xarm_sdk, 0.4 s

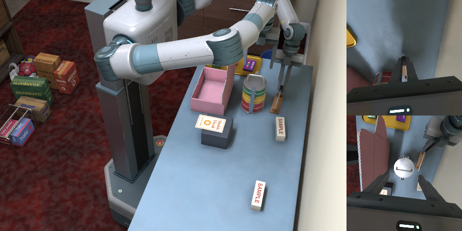R 460 202 249, 0 0 -100, 96 28 0, 97. L 540 342 39, 7 -35 -93, 98 18 0, 13. Base. Camera 903 -1087 1325, -39 57 -72, 85 53 -4
right.set_servo_cartesian([460.2, 201.8, 248.7, 179.9, 0.2, 106.3])
right.set_gripper_position(644)
left.set_servo_cartesian([540.4, 341.8, 39.0, 179.8, 20.9, 100.3])
left.set_gripper_position(85)
base.move(0.0, 0.0, 0.0)

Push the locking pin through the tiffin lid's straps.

right.set_servo_cartesian([426.9, 176.9, 349.7, 179.9, 0.3, 106.4])
left.set_servo_cartesian([554.2, 306.8, 127.6, 179.8, 20.9, 100.1])
left.set_gripper_position(0)
base.move(-0.1, 0.0, 0.0)
